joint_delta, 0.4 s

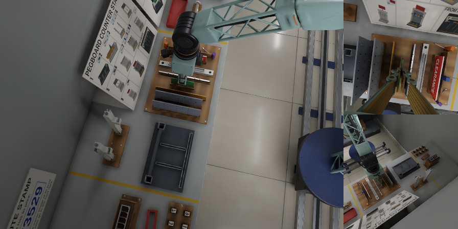R joints 3 60 67 0 53 -4, 1020 -57 68, 1 0 -100, 1 -100 0, 3. Torso joints 148. Camera 958 441 1096, 7 -31 -95, -98 -22 0

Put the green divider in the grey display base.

R477468496499540523497
